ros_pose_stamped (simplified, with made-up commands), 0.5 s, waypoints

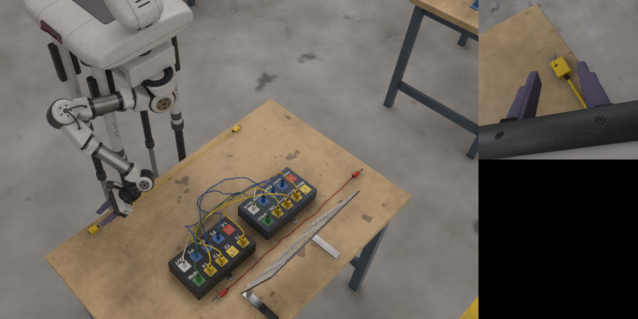R 366 -402 65, -28 -77 -58, -94 35 0, 46. Base. Camera 1441 -770 1649, -45 45 -77, 70 72 1
pose: {position: {x: 0.3658, y: -0.4016, z: 0.0650}, orientation: {x: 0.508, y: -0.728, z: 0.263, w: 0.378}}
gripper: {position: 0.0458}
base: {forward: 0.0000, left: 0.0000, turn_left: 0.000}

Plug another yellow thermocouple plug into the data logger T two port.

pose: {position: {x: 0.3508, y: -0.4412, z: 0.0133}, orientation: {x: 0.508, y: -0.727, z: 0.268, w: 0.376}}
base: {forward: 0.0001, left: 0.0001, turn_left: 0.000}
